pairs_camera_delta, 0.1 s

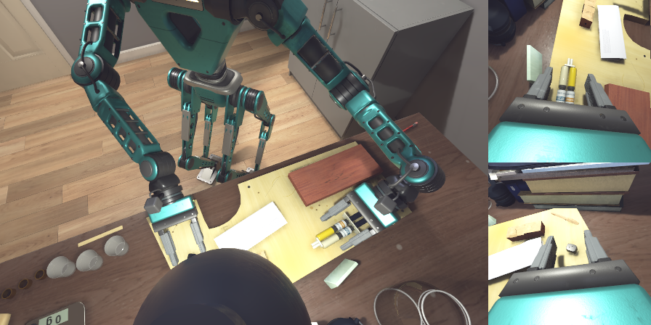R -125 205 537, 33 94 -1, -93 33 -15, 54. L 214 158 552, -63 65 43, -45 -75 47, 63. Camera 603, -4 -52 -85

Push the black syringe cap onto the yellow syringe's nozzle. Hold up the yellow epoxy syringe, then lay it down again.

R: position x=+4 y=+11 z=+11 rotation rx=+0.0 ry=+0.1 rz=+0.2 | L: position x=-1 y=+9 z=+12 rotation rx=-0.1 ry=+0.0 rz=-0.1
